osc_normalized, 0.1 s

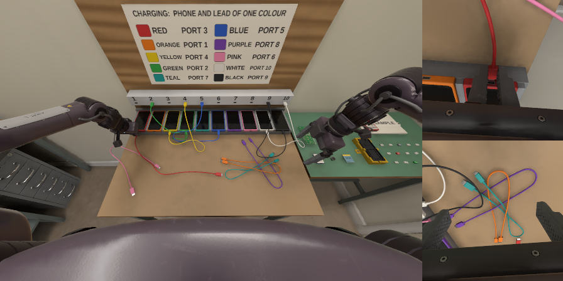R 408 -359 178, 3 25 -97, -99 12 0, 110. L 580 398 46, 36 1 -93, 0 100 0, 11. Base. Head 0 55. Camera 121 -2 640, 57 0 -82, 0 -100 0

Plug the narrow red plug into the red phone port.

[0.000, 0.000, 0.000, 0.000, 0.000, 0.000, -1.00, -0.008, 0.001, -0.001, 0.000, 0.000, 0.000, 1.00, 0.000, 0.000, 0.000, 0.000, 0.000]
